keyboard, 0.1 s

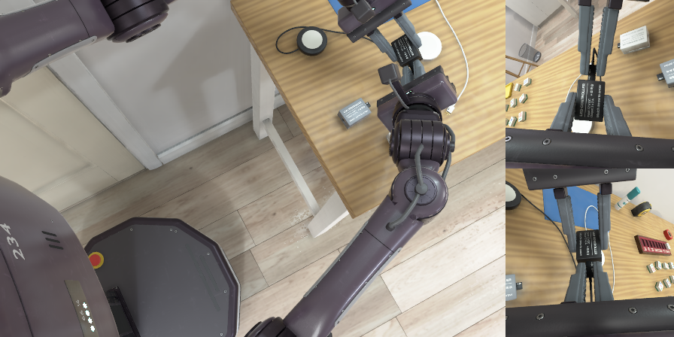R 265 755 353, 21 57 80, 73 -63 26, 9. L 255 763 403, 68 61 -42, -73 63 -26, 34. Camera 860, -1 97 24, 100 1 0

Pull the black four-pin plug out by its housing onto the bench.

R> d1 s2 x9 L> x34
